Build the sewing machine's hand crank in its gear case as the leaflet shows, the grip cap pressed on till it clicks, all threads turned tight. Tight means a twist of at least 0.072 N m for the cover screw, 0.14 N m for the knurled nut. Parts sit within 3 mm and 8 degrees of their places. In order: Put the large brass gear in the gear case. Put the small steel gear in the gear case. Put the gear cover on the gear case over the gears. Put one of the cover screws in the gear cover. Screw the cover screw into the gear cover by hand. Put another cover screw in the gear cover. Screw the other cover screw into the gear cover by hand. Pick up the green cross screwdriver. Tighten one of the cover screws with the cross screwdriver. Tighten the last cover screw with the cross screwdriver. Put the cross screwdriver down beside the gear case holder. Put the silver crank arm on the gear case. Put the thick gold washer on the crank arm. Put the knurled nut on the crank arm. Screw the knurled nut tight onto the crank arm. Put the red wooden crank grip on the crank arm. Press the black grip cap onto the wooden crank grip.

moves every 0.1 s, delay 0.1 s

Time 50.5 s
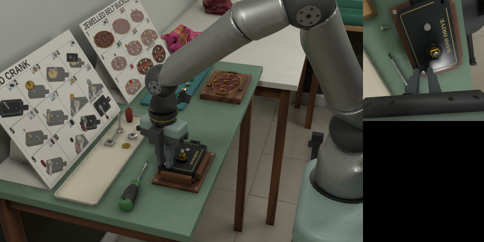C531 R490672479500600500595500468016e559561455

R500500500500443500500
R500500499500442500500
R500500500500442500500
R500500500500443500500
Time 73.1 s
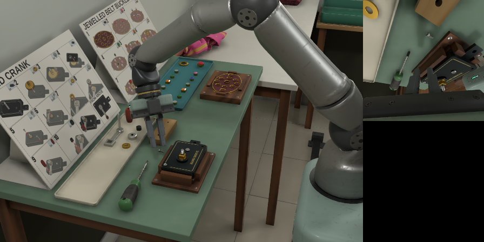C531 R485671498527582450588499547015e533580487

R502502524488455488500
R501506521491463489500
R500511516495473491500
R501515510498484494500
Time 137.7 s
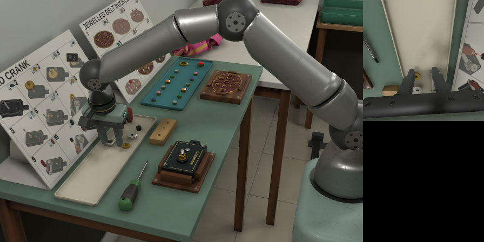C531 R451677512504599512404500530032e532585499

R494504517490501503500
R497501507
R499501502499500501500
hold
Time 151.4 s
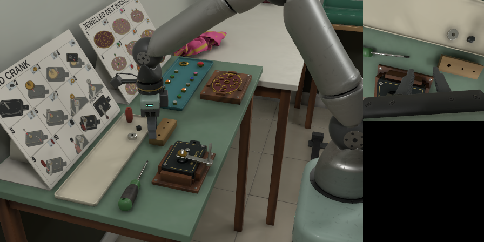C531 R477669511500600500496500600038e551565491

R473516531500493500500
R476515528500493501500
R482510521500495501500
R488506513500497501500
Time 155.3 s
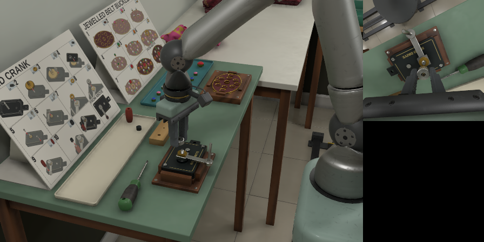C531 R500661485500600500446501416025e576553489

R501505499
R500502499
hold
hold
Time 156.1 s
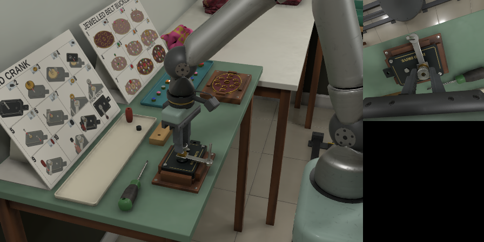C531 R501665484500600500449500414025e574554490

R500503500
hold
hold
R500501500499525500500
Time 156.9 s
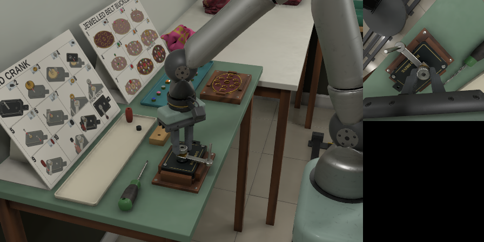C531 R500666484500600500405500468025e573554487

R500501500500558500500
R500501500500558500500
R500501500500558500500
R500501500500558500500
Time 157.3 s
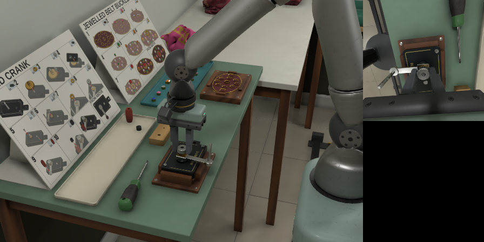C531 R500666484500600500416500555025e573553483

R500501500500558500500
R500501500500558500500
R500501500500558500500
R499501500500558500500
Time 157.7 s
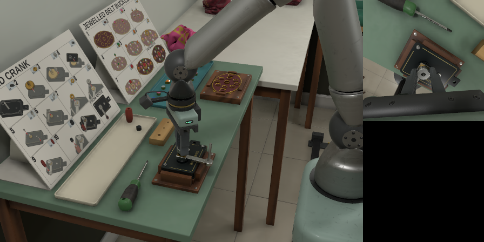C531 R501666484500600500491500600025e573553481

R499501500500558500500
R499501500500558500500
R499501500500558500500
R499501500500557500500
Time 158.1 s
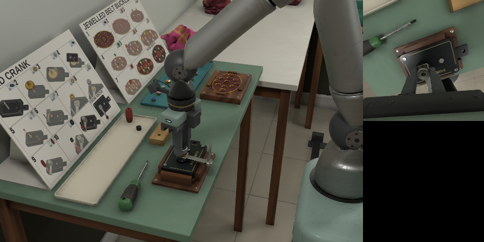C531 R501666484500600500572500569025e572553478

R499501500500558500500
R500501500500558500500
R500501500500558500500
R500501500500558500500
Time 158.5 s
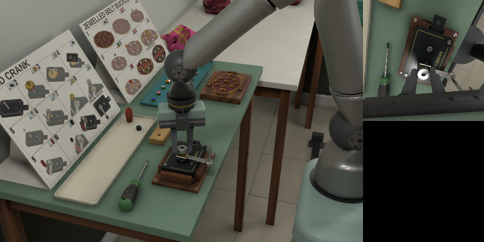C531 R500666484500600500599500487025e572553476

R500501500500558500500
R500501500500558500500
R500501500500554500510
R500501500500533500509
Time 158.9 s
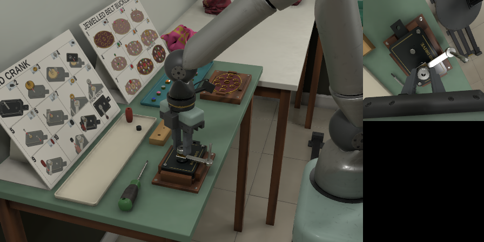C531 R500666484500600500552500414026e572553474

hold
R500500500500501500500
R500500500500496500500
R500500500500475500500
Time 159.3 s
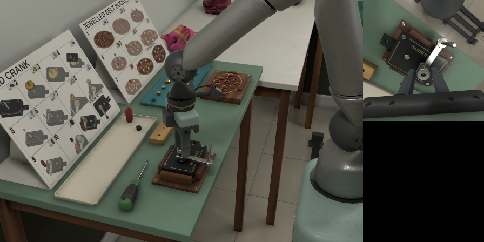C531 R500666484500600500535500407034e572553473

R500500500500453500500
R500500500500444500500
R500499500500442500500
R500499500500442500500
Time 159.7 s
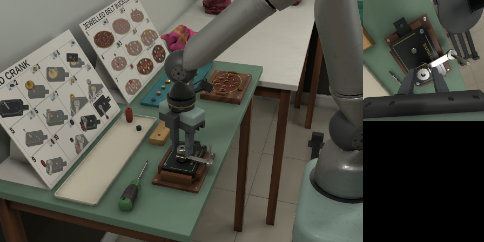C531 R500666484500600500588500452034e572553475

R500500500500442500500
R500501500500442500500
R500500500500442500500
R500500500500442500500
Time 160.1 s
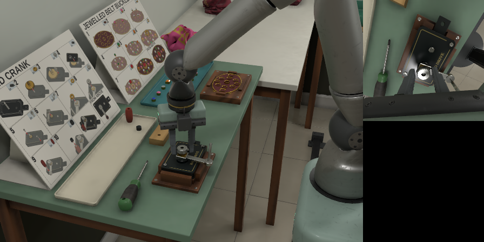C531 R500666484500600500592500539034e572553478

R500500500500443500500
R500500500500443500500
R500500500500442500500
R500500500500442500500
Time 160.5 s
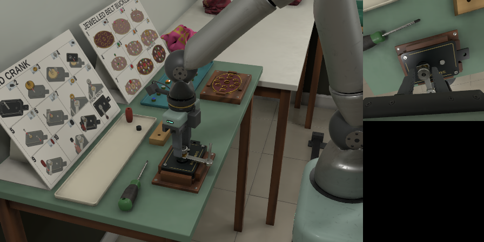C531 R500666484500600500527500596034e573553480

R500500500500442500500
R500500500500442500500
R500500501501442500500e500501510
R500500501501443500500
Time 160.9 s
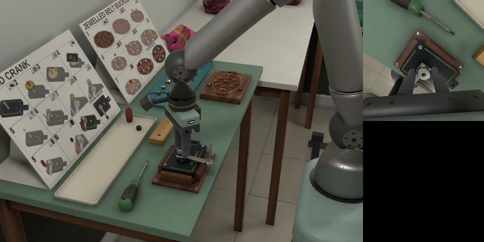C531 R500666484500600500441500581034e573553483

R500500500500442500500
R500500499500442500500
R500500500500442500500
R500500500500442500500
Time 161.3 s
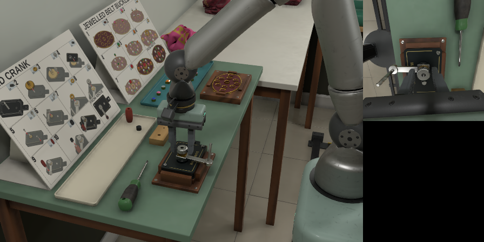C531 R500666484500600500400500505034e573554487

R499500500500442500500
R500500500500443500500
R500501500500447500466
R500500500500467500500
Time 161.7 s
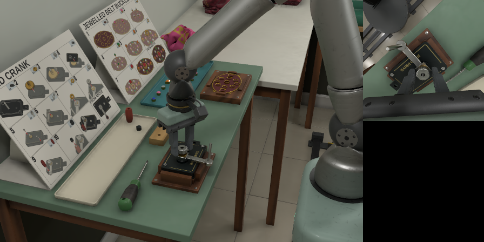C531 R500666484500600500433500425031e573554490

R500500500500489500500
hold
R500500500500504500500
R500500500500525500500
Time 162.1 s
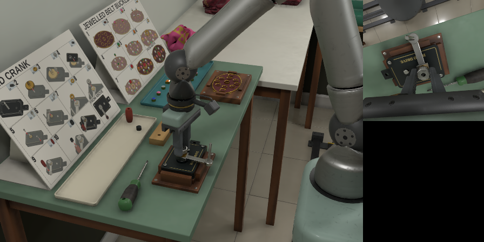C531 R500666484500600500448500414026e573554491

R500500500500547500500
R500500500500556500500
R500500500500558500500
R500500500500558500500
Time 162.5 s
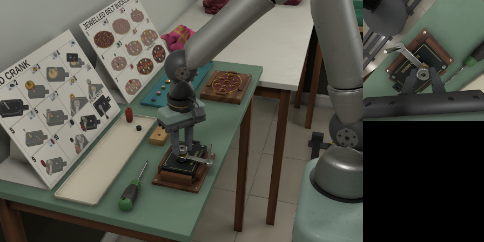C531 R500666484500600500405500468026e573554487

R500500500500558500500
R500500500500558500500
R500500500500558500500
R500500500500558500500
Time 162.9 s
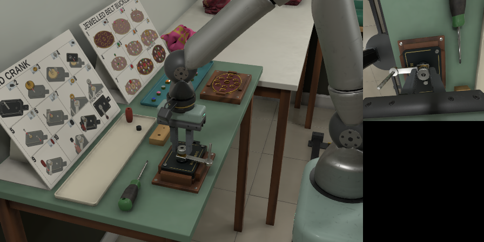C531 R500666484500600500416500554026e573553484

R500500500500558500500
R500500500500558500500
R500500500500558500500
R500500500500558500500
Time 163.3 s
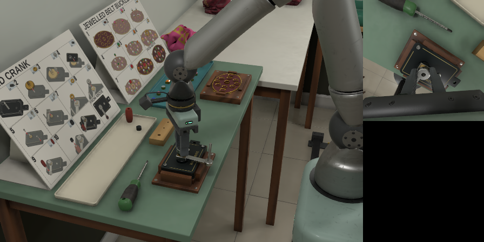C531 R500666484500600500491500600026e572553481

R500500500500558500500
R500500500500558500500
R500500500500558500500
R500500500500558500500
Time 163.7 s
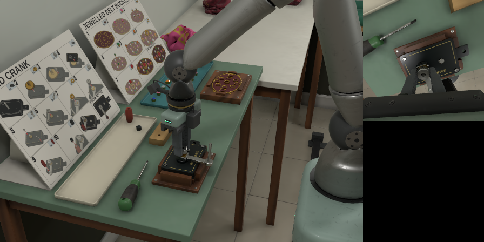C531 R500666484500600500572500569026e572553478

R500500500500558500500
R500500500500557500500
R500500500500557500500
R500500500500558500500
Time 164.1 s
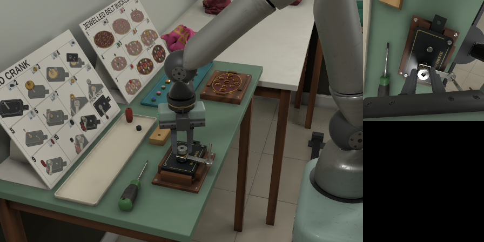C531 R500667484500600500599500487026e572553476

R500500500500558500500
R500500500500558500500
R500500500500554500510
R500500500500533500508
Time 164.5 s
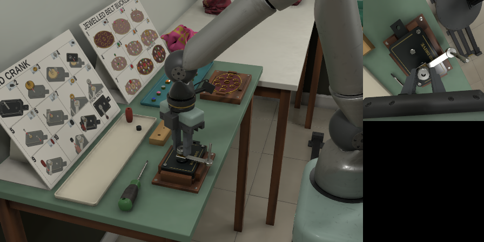C531 R500667484500600500552500415026e572553473

R500500500500511500500
hold
hold
hold
R500500500500475500500
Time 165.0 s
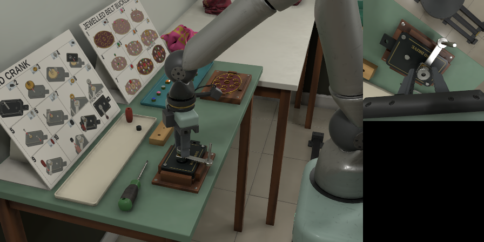C531 R500667484500600500535500406034e572553473

R500500500500450500500
R500500500500442500500
R500500500500442500500
R500500500500442500500
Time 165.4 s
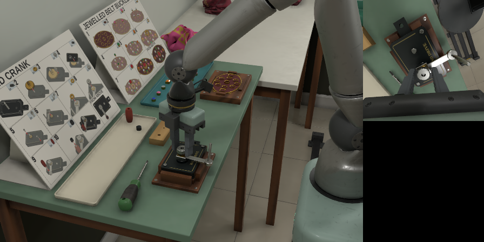C531 R500667484500600500588500452034e572553475

R500500500500442500500
R500500500500442500500
R500500500500442500500
R500500500500442500500
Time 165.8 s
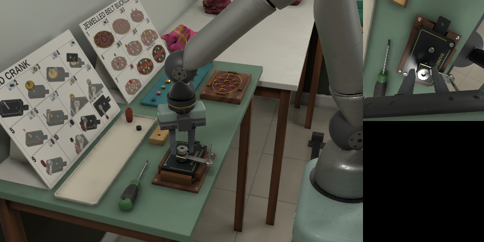C531 R500667484500600500592500539034e572553478

R500500500500442500500
R500500500500443500500
R500500500500443500500
R500500500500442500500
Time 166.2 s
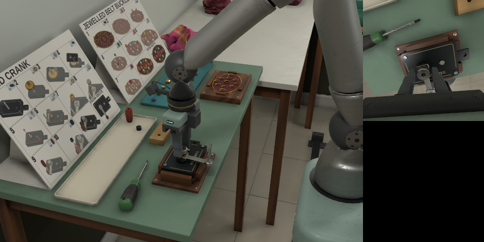C531 R500667484500600500527500596034e572553480

R500500500501442500500
R500500500501442500500
R500501500500442500500
R500501500500443500500e500502510
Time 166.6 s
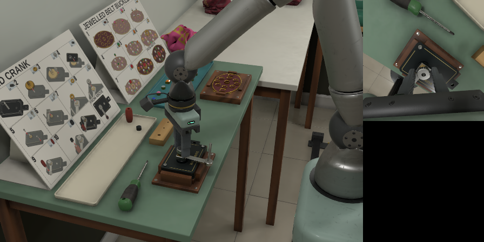C531 R500667484500600500441500581034e573553482

R500500500500442500500
R500499501500442500500
R500500500500442500500
R500500500500443500500
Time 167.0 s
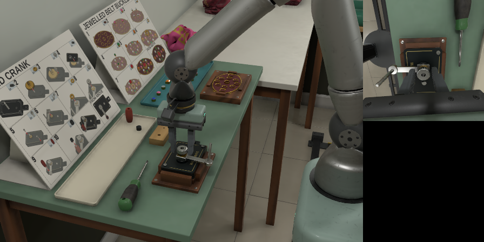C531 R500667484500600500400500504034e573554487

R500500500500443500500
R500500500500442500500
R500500500500446500466
R500500500500467500500
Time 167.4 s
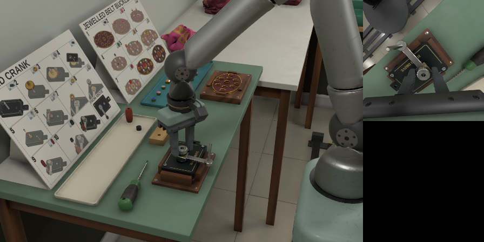C531 R500667484500600500434500425034e573554490

R500500500500489500500
hold
R500500500500505500500
R500500500500525500500
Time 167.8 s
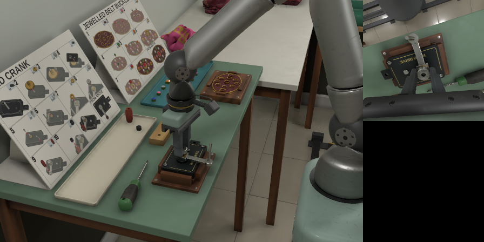C531 R500667484500600500448500414025e573554491

R500500500500547500500
R500500500500556500500
R500500500500558500500
R500500500500558500500
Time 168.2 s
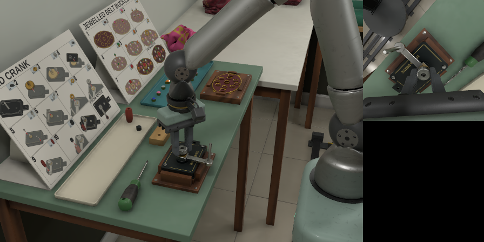C531 R500667484500600500405500468025e573554487

R500500500500558500500
R500500500500558500500
R500500500500558500500
R500500500500557500500
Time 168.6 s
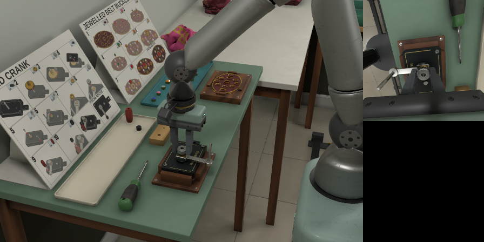C531 R500667484500600500416500555025e573553483

R500500500500558500500
R500500500500558500500
R500500500500558500500
R500500500500558500500
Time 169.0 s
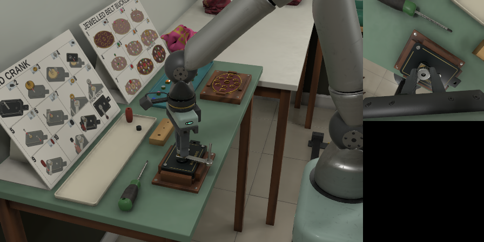C531 R500667484500600500491500600025e572553481

R500500500500558500500
R500500500500558500500
R500500500500558500500
R500500500500558500500
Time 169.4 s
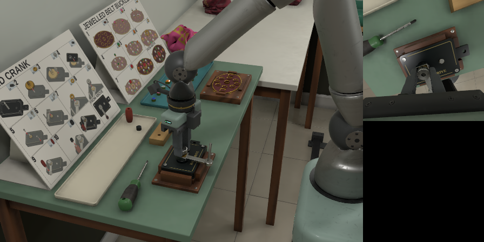C531 R500667484500600500572500569025e572553478

R500500500500558500500
R500500500500558500500
R500500500500558500500
R500500500500558500500
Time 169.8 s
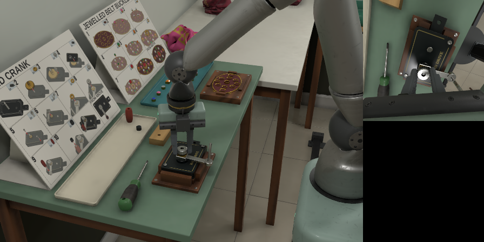C531 R500667484500600500599500486025e572553476

R500500500500558500500
R500500500500558500500
R500500500500553500510
R500500500500533500509
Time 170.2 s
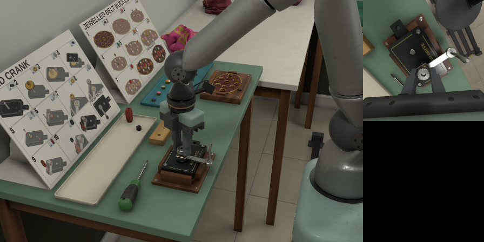C531 R500667484500600500552500415025e572553473

R500500500500511500500
hold
R500500500500496500500
R500500500500475500500
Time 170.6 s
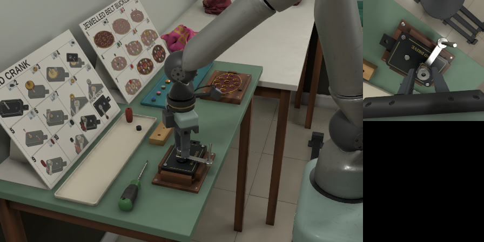C531 R500667484500600500535500406034e571553473

R500500500500452500500
R500500500500443500500
R500500500500442500500
R500500500500442500500
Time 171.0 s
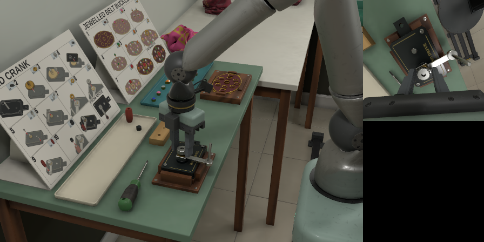C531 R500667484500600500588500452034e572553475

R500500500500442500500
R500500500500442500500
R500500500500443500500
R500500500500442499500
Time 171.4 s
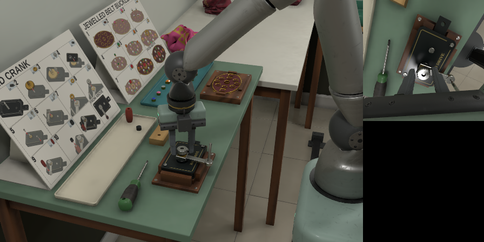C531 R500667484500600500592500539034e572553478

R500500500500442499500
R500500499500442500500
R500500500500443500500
R500500500500442500500
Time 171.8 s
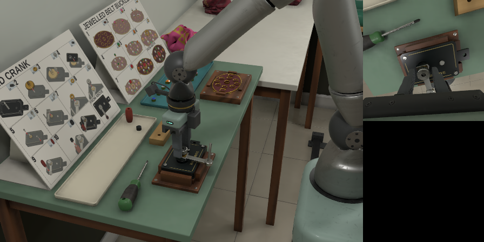C531 R500667484500600500527500596034e572553480

R500500500500442500500
R500500500500442500500
R500501500500442500500e500501510
R500500500500443500500
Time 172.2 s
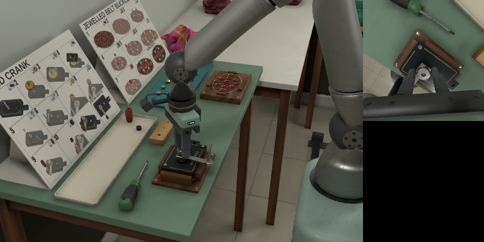C531 R500667484500600500441500581034e573553483

R500500501500442500500
R500500500500442500500
R500500500500443500500
R500500500500442500500
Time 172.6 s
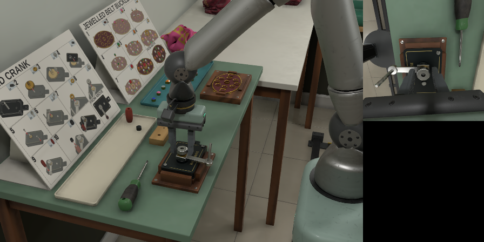C531 R500667484500600500400500505034e573554487

R500500500500442500500
R500500500500443500500
R500500500500446500466
R500500500500467500500
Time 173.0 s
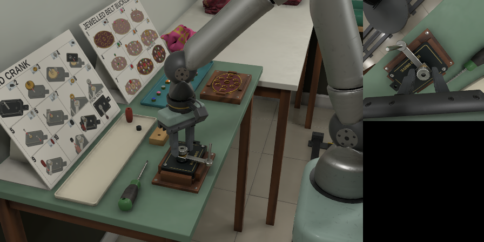C531 R500667484500600500433500425034e573554490

R500500500500489500500
hold
hold
hold
R500500500500525500500
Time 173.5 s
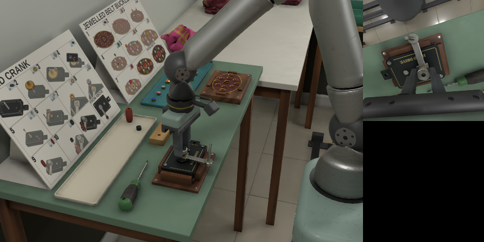C531 R500667484500600500449500414025e573554491

R500500500500550500500
R500500500500557500500
R500500500500558500500
R500500500500558500500
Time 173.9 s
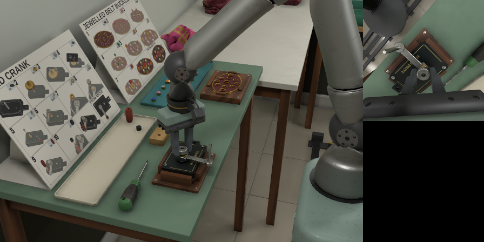C531 R500667484500600500405500468025e573554487

R500500500500558500500
R500500500500558500500
R500500500500558500500
R500500500500558500500
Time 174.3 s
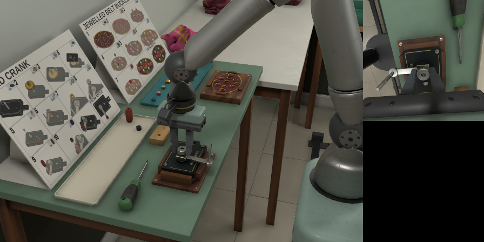C531 R500667484500600500416500554025e573553484

R500500500500558500500
R500500500500558500500
R500500500500558500500
R500500500500558500500
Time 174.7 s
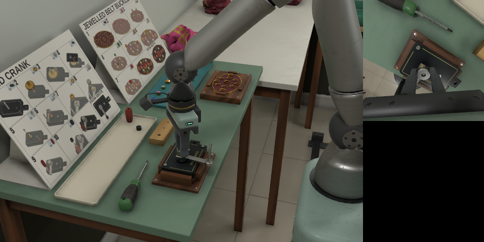C531 R500667484500600500491500600025e572553481

R500500500500558500500
R500500500500558500500
R500500500500558500500
R500500500500557500500
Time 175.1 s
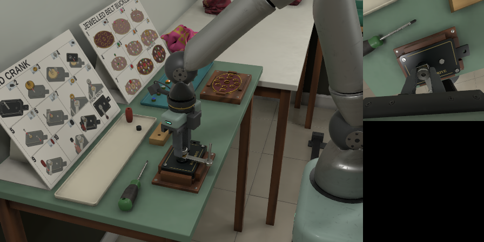C531 R500667484500600500572500569025e572553478

R500500500500558500500
R500500500500558500500
R500500500500558500500
R500500500500558500500
